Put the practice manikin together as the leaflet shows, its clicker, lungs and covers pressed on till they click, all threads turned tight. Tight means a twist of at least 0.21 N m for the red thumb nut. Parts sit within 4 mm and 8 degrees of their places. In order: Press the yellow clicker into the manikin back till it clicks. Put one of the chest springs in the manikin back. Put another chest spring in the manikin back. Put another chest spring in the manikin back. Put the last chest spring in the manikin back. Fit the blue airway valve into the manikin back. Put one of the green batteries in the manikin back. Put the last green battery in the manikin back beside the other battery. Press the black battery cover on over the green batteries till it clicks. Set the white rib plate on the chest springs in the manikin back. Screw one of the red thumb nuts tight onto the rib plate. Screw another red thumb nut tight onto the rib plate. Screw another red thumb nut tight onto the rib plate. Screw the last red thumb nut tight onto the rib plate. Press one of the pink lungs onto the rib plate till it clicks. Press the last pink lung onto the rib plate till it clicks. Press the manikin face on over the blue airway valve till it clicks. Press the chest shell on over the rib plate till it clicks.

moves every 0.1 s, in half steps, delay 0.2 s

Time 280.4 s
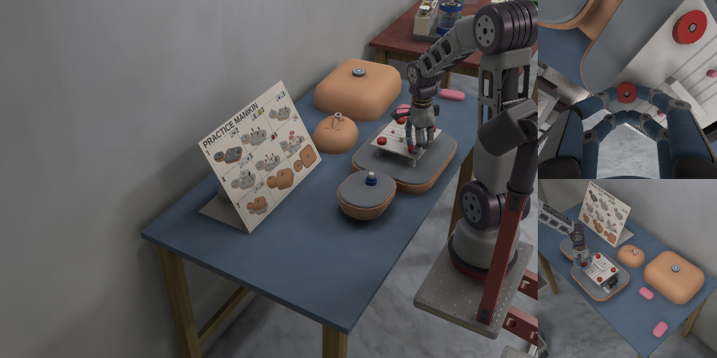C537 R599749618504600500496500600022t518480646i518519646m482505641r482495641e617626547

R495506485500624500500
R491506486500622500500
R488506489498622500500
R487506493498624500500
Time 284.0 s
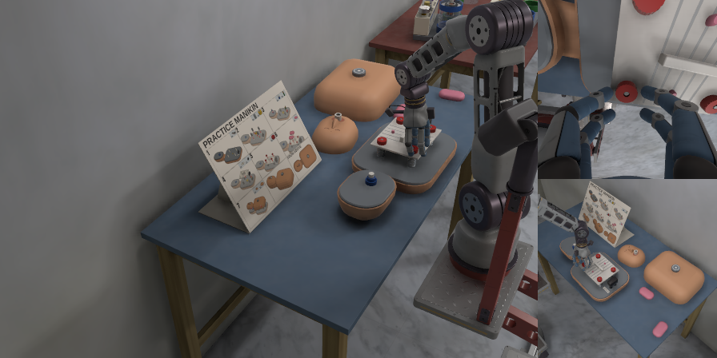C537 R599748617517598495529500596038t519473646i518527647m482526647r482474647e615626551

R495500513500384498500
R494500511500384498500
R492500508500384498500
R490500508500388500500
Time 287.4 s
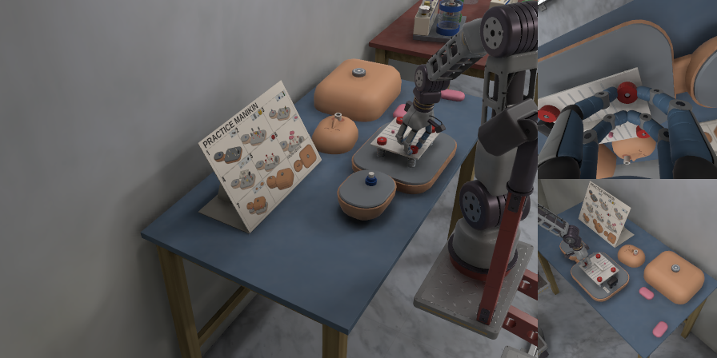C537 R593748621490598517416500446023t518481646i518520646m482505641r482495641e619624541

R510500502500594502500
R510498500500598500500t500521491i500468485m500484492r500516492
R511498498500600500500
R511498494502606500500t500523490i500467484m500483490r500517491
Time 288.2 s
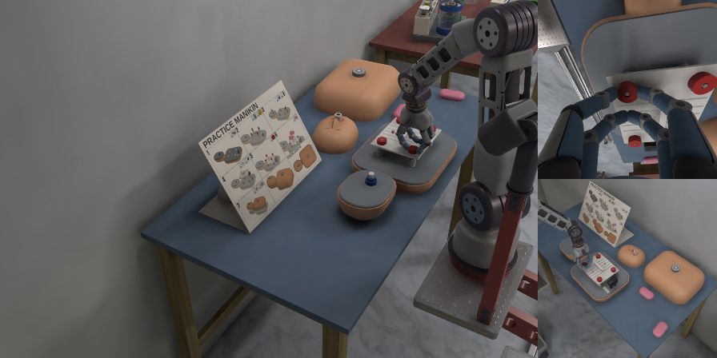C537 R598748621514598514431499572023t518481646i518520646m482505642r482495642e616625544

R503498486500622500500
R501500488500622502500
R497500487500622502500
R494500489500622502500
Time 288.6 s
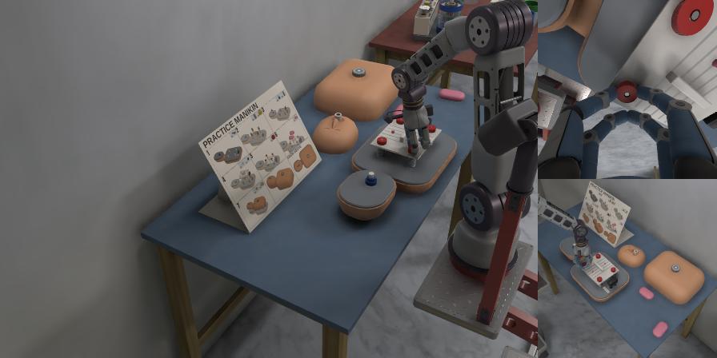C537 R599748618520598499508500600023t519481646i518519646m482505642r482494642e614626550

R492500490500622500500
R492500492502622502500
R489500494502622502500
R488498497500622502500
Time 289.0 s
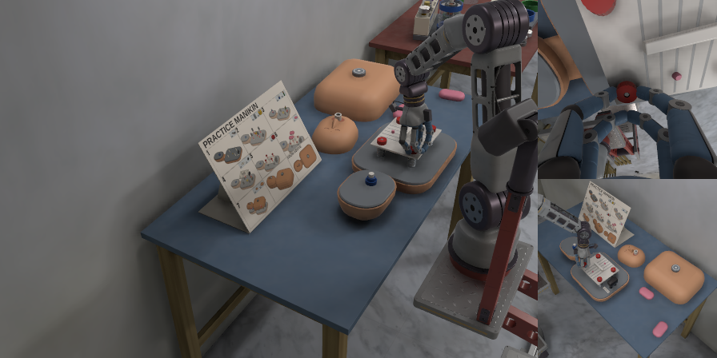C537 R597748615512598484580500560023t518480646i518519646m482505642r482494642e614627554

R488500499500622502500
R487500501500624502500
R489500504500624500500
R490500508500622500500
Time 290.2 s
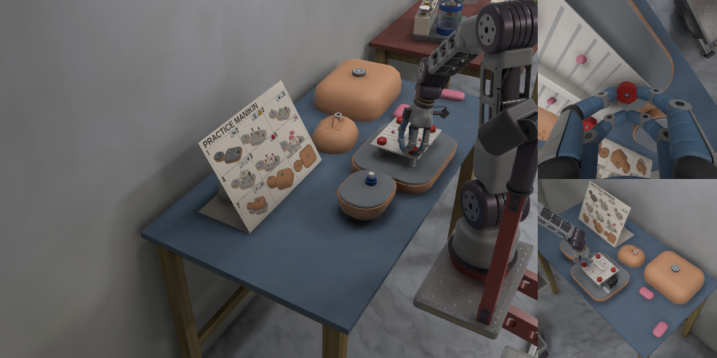C537 R591748617481598496519500402023t518480646i518519646m482505642r482494642e619626548

R500500498500496500500t500509497i500488496m500494497r500507497
R500500498500484500500t500499500i500500501m500500501r500500501
R501500496500468500500i500501500m500501500r500499500
R504500493500432500500
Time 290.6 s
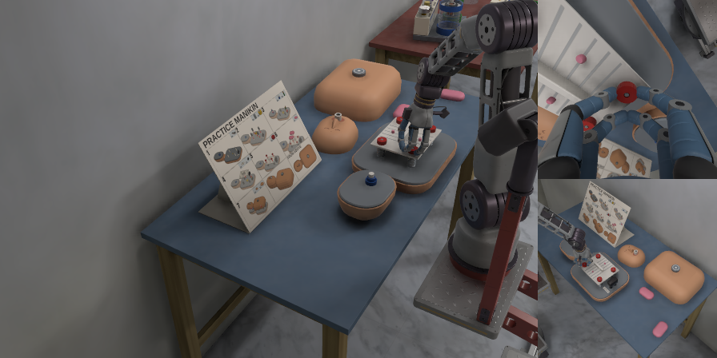C537 R591748617480598496521500402023t518480646i518519646m482505642r482494642e619626548

R506500491500400498500t500500499i500501499m500500499r500499499
R508500492498382498500t500499500i500502500m500502500r500498500
R510500492498378498500t500494500i500506500m500508501r500492501
R513500495498376500500t500493500m500515503r500486503
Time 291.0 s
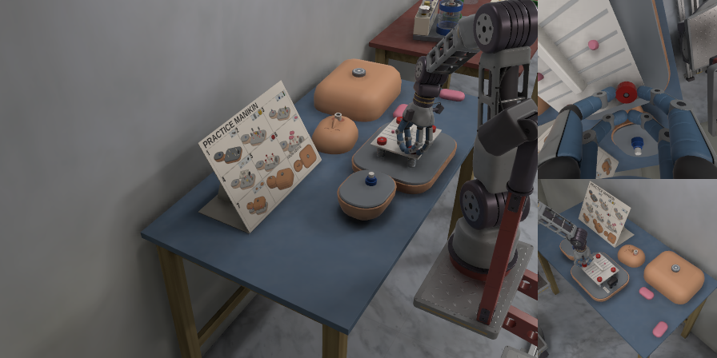C537 R592748616484598489560501420027t518478647i518521647m482507642r482492642e618626551

R515498497500376500500t500495500m500515503r500485503
R514500501500378500500t500499500i500501500m500512503r500489503
R514500503500378498500t500502500m500507502r500493502
R511500506500378498500m500504501
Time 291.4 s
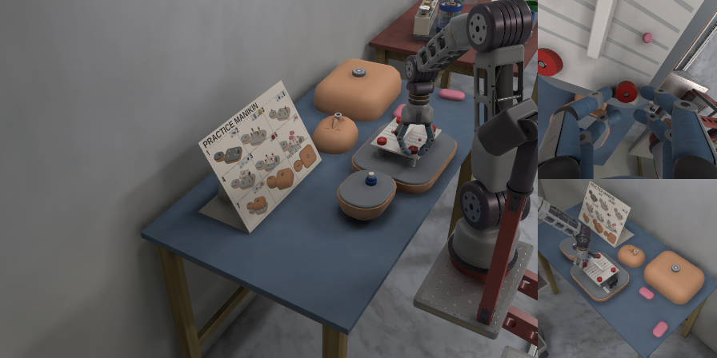C537 R595748614499598480600500494039t518471646i518526647m482519645r482481645e616627554

R510500508500378500500
R508500510498378500500
R508500512498376498500r500499500
R503500513500376498500
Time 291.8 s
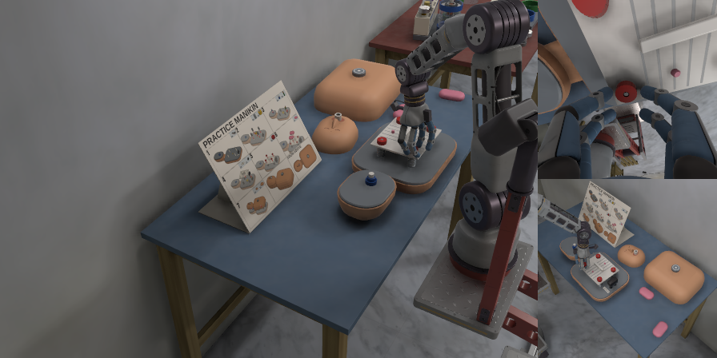C537 R598748615514598487570500571037t518473646i518526647m482526646r482475646e614627553

R501500513500378500500
R497500514500378500500
R495500513500378498500
R492498510500382498500
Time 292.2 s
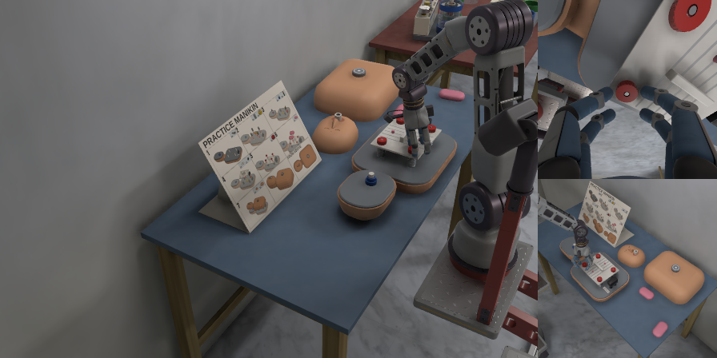C537 R599748618519598502491500600037t518473646i518526647m482526646r482474647e614626549

R492500508500386498500
R490500506500392500500
R489500504500398500500
R489500502500402498500
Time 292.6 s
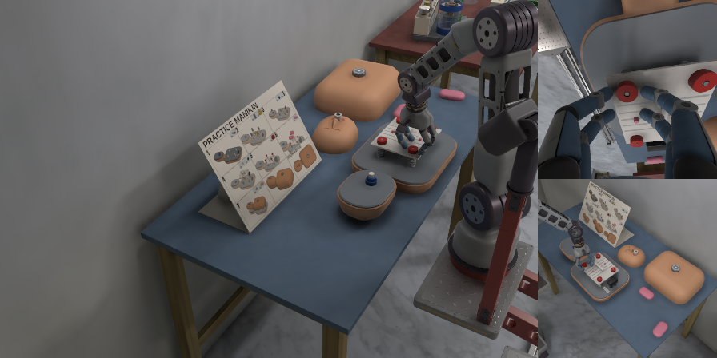C537 R597748621512598516420500560037t518473646i518526647m482526646r482474647e617625544

R490500500500406498500
R490500500498408498500
R490500498498408500500
R491500496500408500500
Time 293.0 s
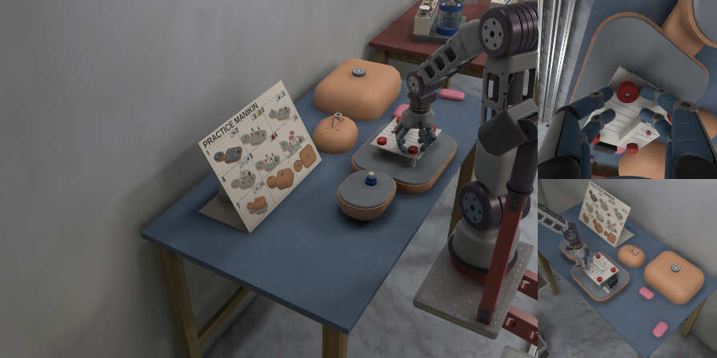C537 R595748622499598520400500495037t518473646i518526647m482526646r482474647e619624541

R491500494500408500500
R492500492500404498500
R493500492500400498500
R496500491500410500500
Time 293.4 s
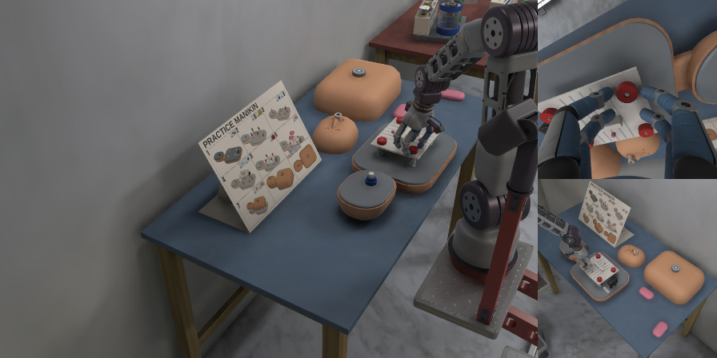C537 R592748621487598515423500437037t518473646i518526647m482526646r482474647e619624541

R497500493500430500500
R499500496500456500500
R498500498500480500500
hold
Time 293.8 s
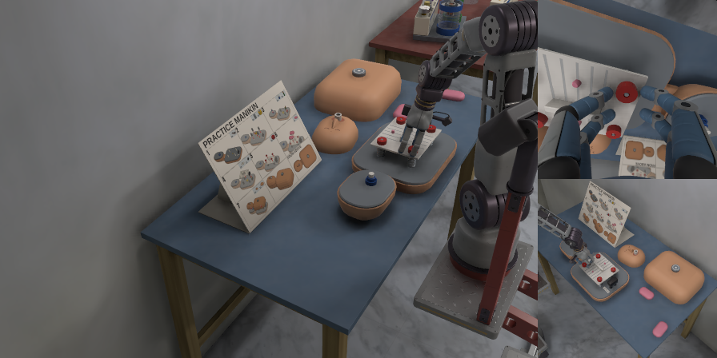C537 R591748619480598506473500404037t518473646i518526647m482526646r482474647e619625545

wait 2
Rt500503500i500496500m500497500r500503500
R500500500500502498500t500507500i500492500m500493500r500507500
R500500500500504498500t500510500i500490500m500490500r500510500
R500500502500510500500t500505500i500494500m500495500r500505500
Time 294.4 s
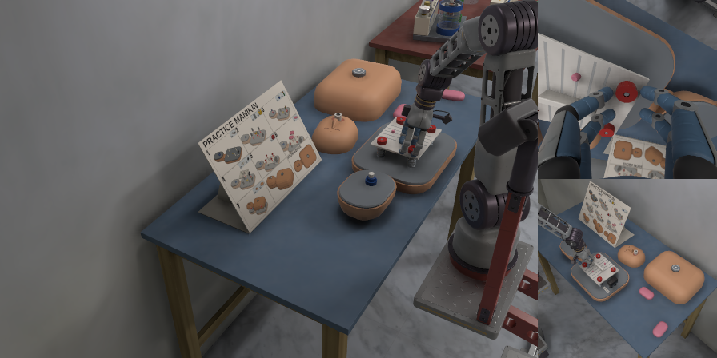C537 R591748619480598504481500402036t518474646i518526647m482526646r482474647e619625545

R502502502500528502500t500499500i500499500m500495500r500505500
R503502505500548502500t500505498i500491497m500495498r500505498
R505500507500570500500t500515495i500479492m500483493r500517493
R506500510500586500500t500524490i500469485m500473486r500527486
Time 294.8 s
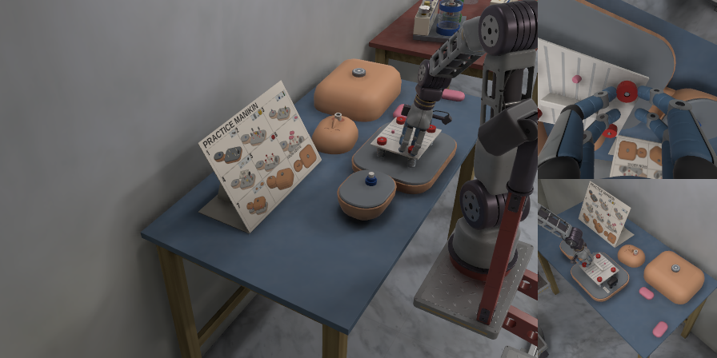C537 R591748619481598506472500404026t518478647i518521648m482518646r482482647e619625545

R506500510500594500500t500522491m500478489r500522489
R507498508502594500500t500514495i500479492m500495498r500505498
R508498508502594500500t500516494i500475490m500492497r500508497
R509498506502594502500t500518492i500472487m500489494r500512494
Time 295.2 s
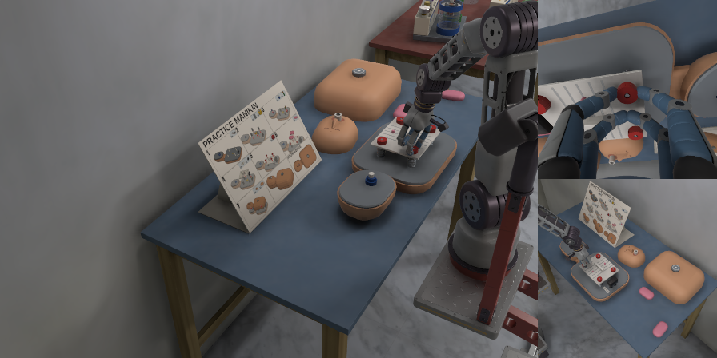C537 R592749621487598514426500433023t518481646i518519647m482505641r482494641e619624542

R509500504500594502500t500521491i500469485m500486492r500515492
R510498502500594500500t500523490i500466483m500483491r500517491
R510498500500594500500m500483491
R510498500502596500500r500517491
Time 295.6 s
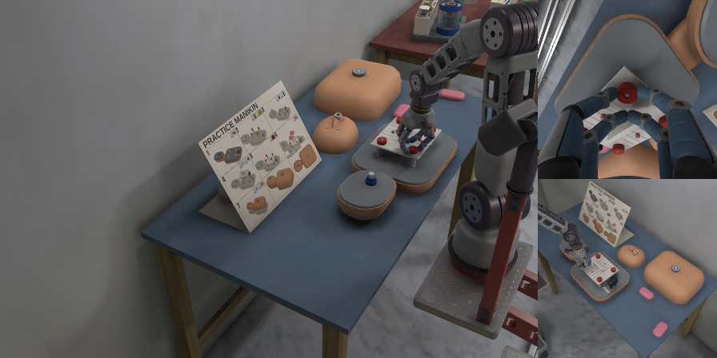C537 R595749622498598520400500492023t518481646i518519647m482505641r482494642e619624541

R513498499500602500500
R511498494500610502500
R510500492500616502500
R510498490500620500500
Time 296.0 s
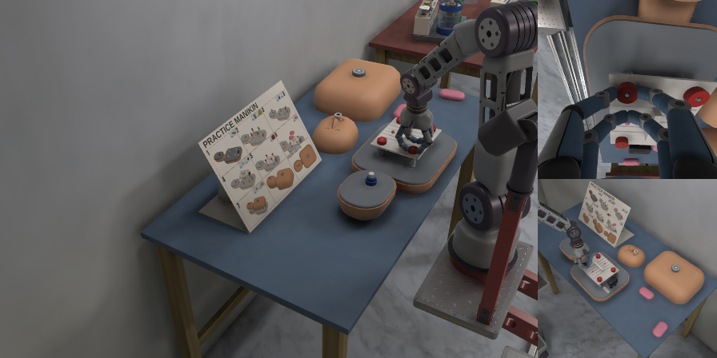C537 R597749621511598516417500556023t519481646i518519647m482505642r482495642e617625543

R506498489500622500500
R505500489500622500500
R503498488500622500500
R501498488500622502500
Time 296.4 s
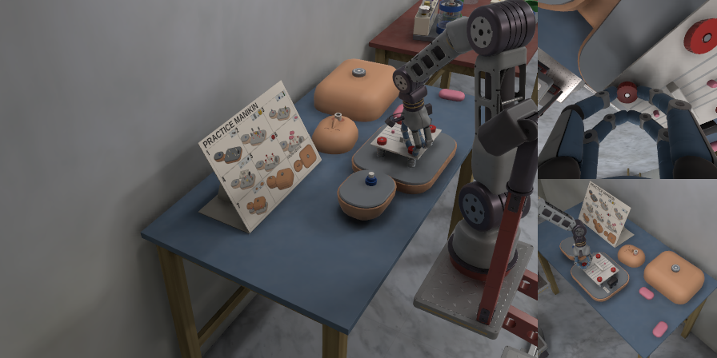C537 R598749618519598503485500599022t519481646i518519647m482505642r482495642e614626549

R497498487500622502500
R494500489500622500500
R492500490500622500500
R492498492500622502500
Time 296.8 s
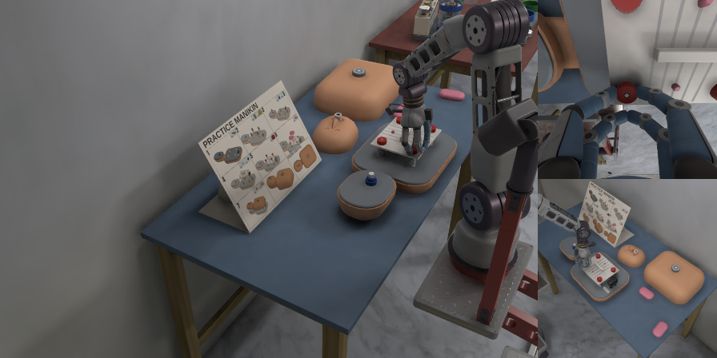C537 R597749616515598488564500577022t519480647i518519647m482505642r482495642e614627553

R491498494500622502500
R488500497500622502500
R488500499500622502500
R489498502500622502500
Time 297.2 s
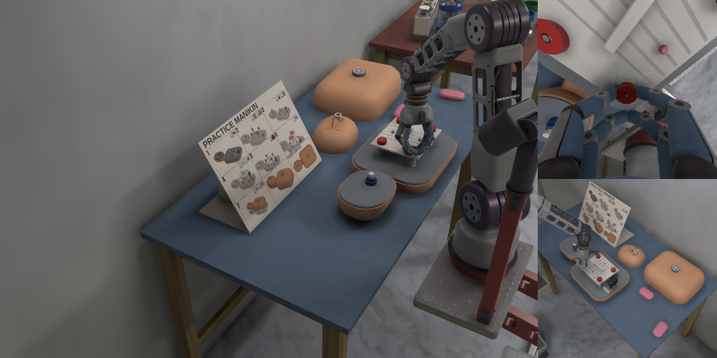C537 R595749615500598481600500503022t519480647i518518647m482505642r482495642e615627555

R489498506500622502500
R490500508500622502500
R492500507500602502500
R495500505500572502500
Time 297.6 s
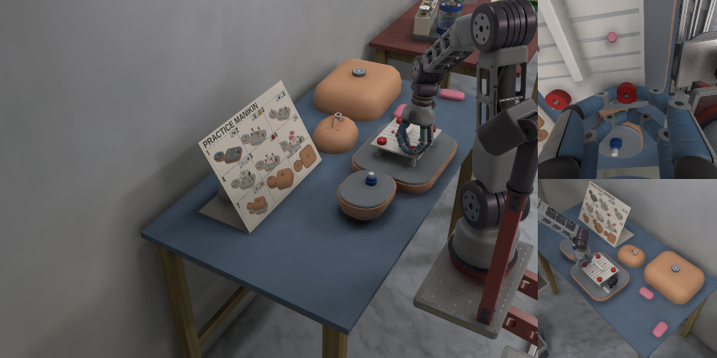C537 R592749616486598487569500427022t519480647i518519647m482505642r482495642e618626552

R497500503500540500500
hold
hold
Rt500521491i500470486m500485492r500515492
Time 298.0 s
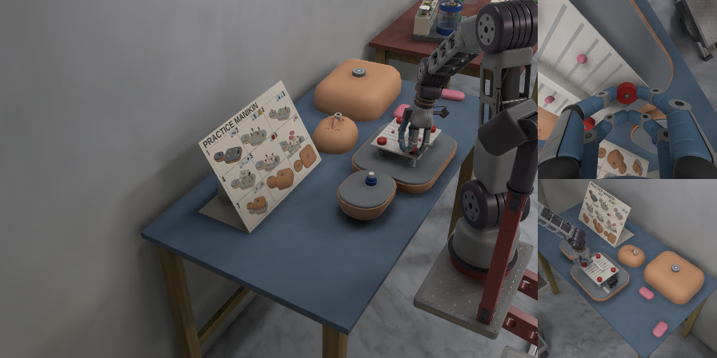C537 R591749617481598496521500402022t518480647i518519647m482505642r482495642e619626548

R498500498500496502500t500510497i500486495m500493497r500507497
R498500498500484502500t500499500i500500501m500500501r500500501
R499500496500468500500i500501500m500501500r500499500
R502500492500434500500
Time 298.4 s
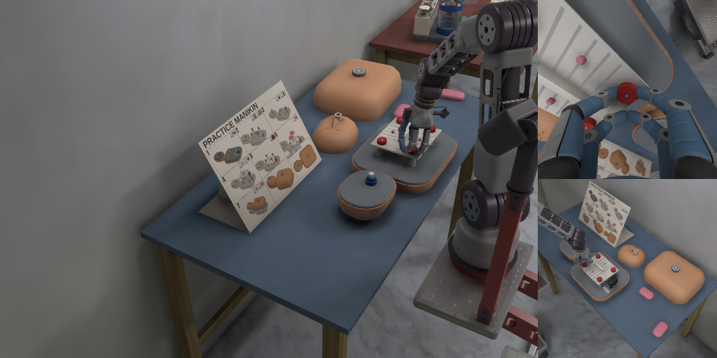C537 R591749617481598496522500402023t519480647i518519647m482506642r482494642e619626548

R504500491500400500500t500500499i500501499m500500499r500500499
R508500490498384500500t500499500i500501500m500501500r500499500
R510500492498380498500t500495500i500505500m500507501r500493501
R513500495498380498500t500493500i500506500m500515503r500486503
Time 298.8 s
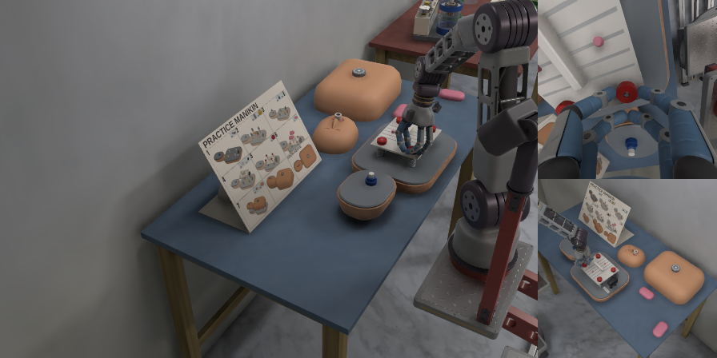C537 R592749616485598487568501426028t519478647i518521647m482507642r482493642e618626551

R513500497500380500500m500515503r500485503
R515500499500382500500t500499500i500502500m500512503r500488503
R514500503500382500500t500502500m500507502r500492502
R511500506498380498500m500504501
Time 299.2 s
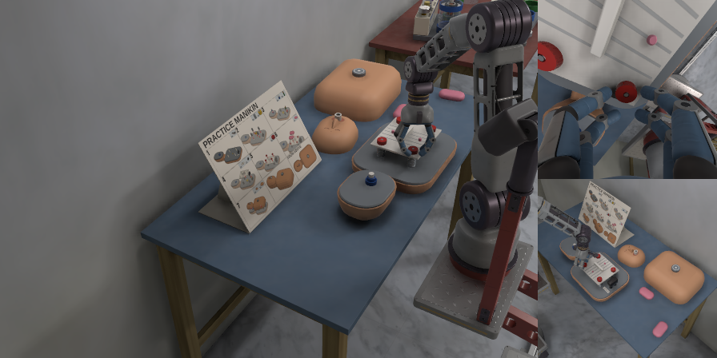C537 R595749614500598481600500501040t519471647i518527647m482520645r482480645e616627555

R510500508498380498500
R508500508500380498500m500502500
R508500510500382500500
R503500513500380500500
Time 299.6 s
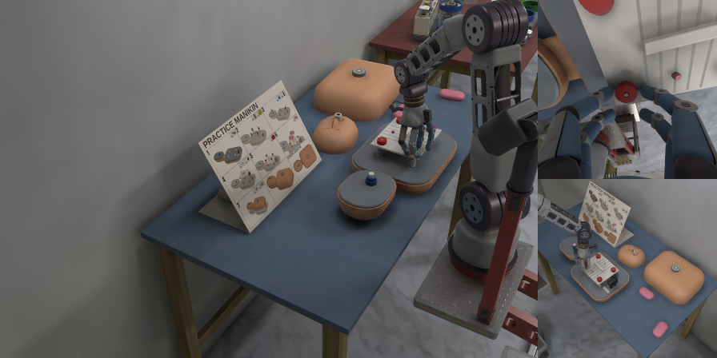C537 R598749616515598487566500575037t519473647i518527647m482525646r482474647e614627554

R501500515498380500500
R499498512500380498500
R497500514500382498500
R494500511500382500500
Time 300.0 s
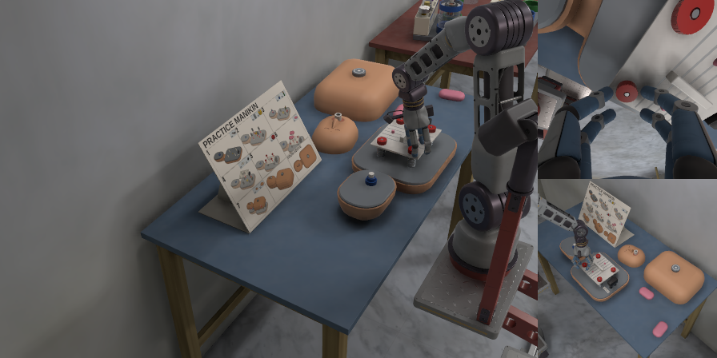C537 R599749619519598502488500599037t519473647i518527647m482527646r482474647e614626550

R492500510498386500500
R492500507500410500500
R495500503500438498500
R498500502500468498500
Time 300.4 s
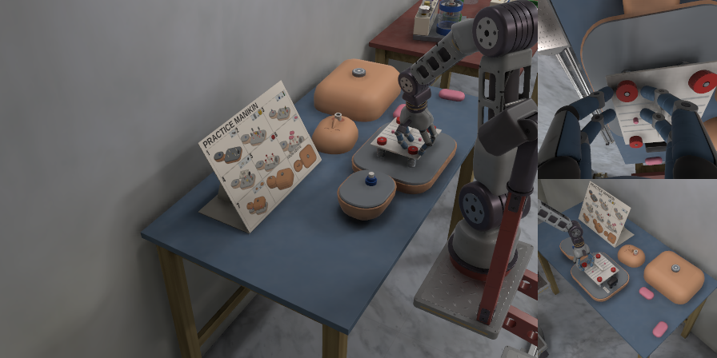C537 R597749621512598516420500560037t519473647i518527647m482527646r482474647e616625544

R498500500500488500500
hold
R500500500
hold
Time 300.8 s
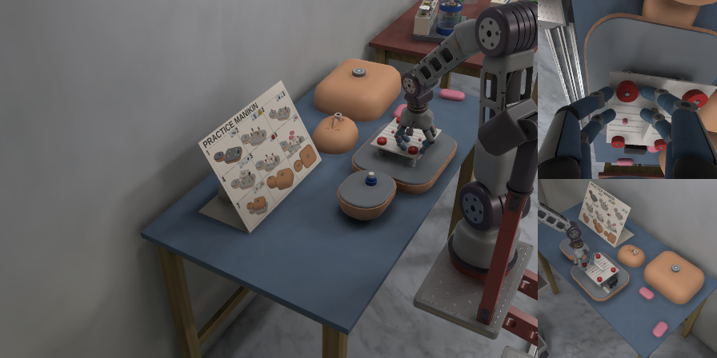C537 R597749622508598518409500542037t519473647i518527647m482527646r482474647e617625543

hold
R500500500500502500500t500502500i500497500m500499500r500502500
Rt500506500i500494500m500495500r500505500
R500500500500506500500t500509500i500491500m500492500r500509500
R502500498500510500500t500505500i500494500m500489500r500505500
R502500498500528500500t500501500i500499500m500495500r500505500
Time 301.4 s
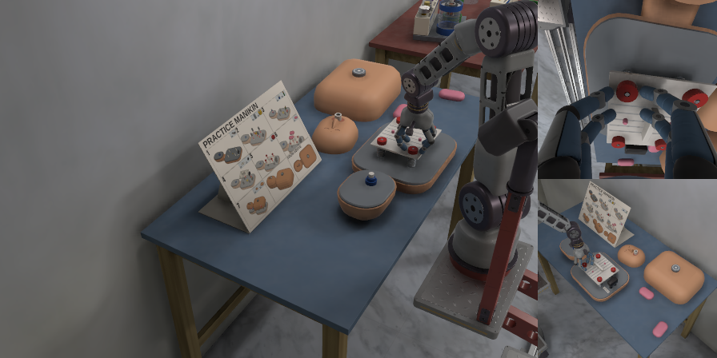C537 R597749622508598518410500543033t519475647i518524647m482526646r482476647e617625543

R505500497500548500500m500495500r500504500
R507500495500578500500t500510497i500486495m500491496r500512496
R508500492500604500500t500519493i500474490m500479491r500522490
R506502489500618500500t500525489i500465483m500472485r500529484
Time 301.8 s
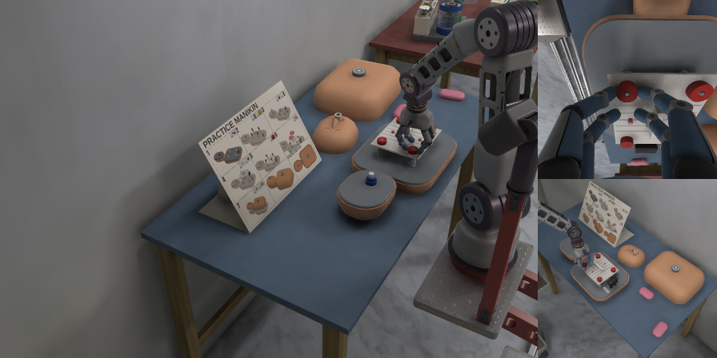C537 R597749621512598516420500559027t519478647i518522647m482517646r482482647e617625544

R505500487502624502500m500479488r500521488
R503500486502626502500t500526488i500466483m500482490r500519490
R499500487500626500500t500525489r500518490
R494500489500626500500
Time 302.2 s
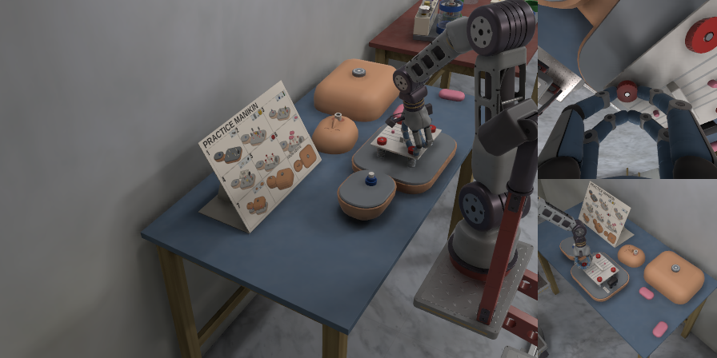C537 R599749619520598503484500599023t519481647i518520647m482506642r482495642e614626549

R492500488500626500500
R492500490502626502500
R489500494502624502500
R489500495502624500500
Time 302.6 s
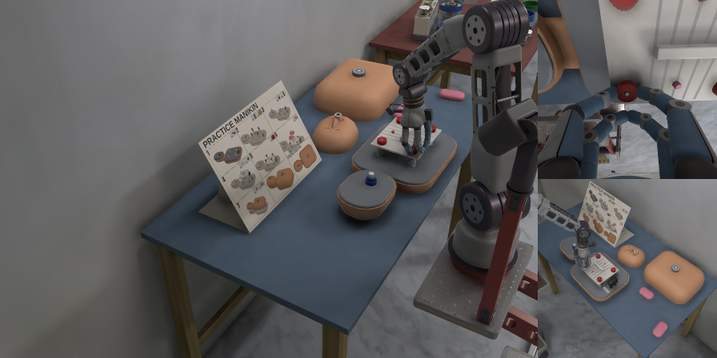C537 R598749615515598487566500575023t519481647i518519647m482506642r482495642e614627554

R488500499500626500500
R487500501500626502500
R489500502500624502500
R490500500500600500500
